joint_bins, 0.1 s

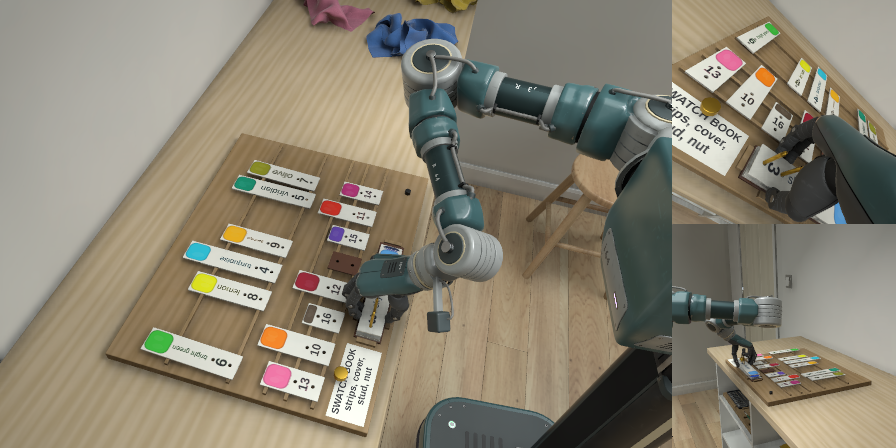R joints 84 24 -106 130 41 -97 114, 406 14 43, 0 -4 -100, 99 -10 0, 35, tips 14 21 124, 23 71 125, 6 71 125, -10 43 56, -22 41 51. Torso joints 700. Base. Camera 442 506 815, 6 -65 -75, -98 -17 7

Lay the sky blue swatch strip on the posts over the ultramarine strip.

128 128 128 128 128 128 128 53 128 127 128 128 128 128 128 128 128 128 128 128 128 128 128 128 128 128 128
